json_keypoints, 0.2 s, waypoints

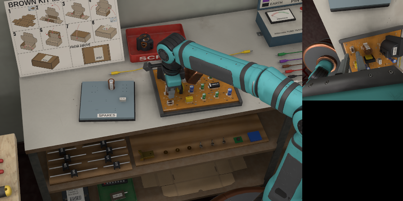R 470 293 888, 0 0 -100, 100 3 0, 20. Camera -687 559 2287, 62 -10 -77, -16 -99 1
{"arm": {"points": [470.3, 293.4, 1007.8, 450.0, 292.5, 887.8, 490.3, 293.5, 887.8]}}

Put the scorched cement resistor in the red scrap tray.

{"arm": {"points": [470.2, 292.9, 988.6, 449.8, 292.1, 868.7, 490.2, 293.1, 868.6]}}
